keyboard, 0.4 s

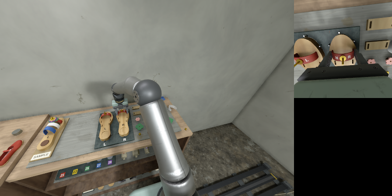R -198 564 554, -1 100 0, 97 1 25, 69. Base. Camera 624, 0 60 80, 100 0 0

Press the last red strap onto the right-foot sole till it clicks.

> r8 z13
